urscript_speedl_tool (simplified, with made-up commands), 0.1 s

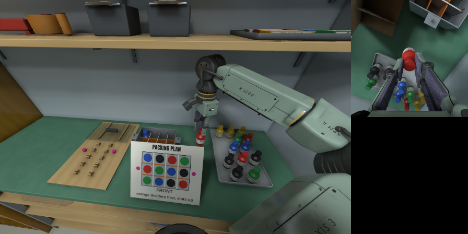R 109 347 380, 1 100 -3, -30 4 95, 22. Base. Camera 527, 0 60 80, 100 0 0

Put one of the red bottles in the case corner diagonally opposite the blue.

speedl(in_tool([0.207, 0.070, -0.004, 0.03, -0.04, -0.56]), a=5)
rq_move(219)
set_base([0.000, 0.000, 0.00])
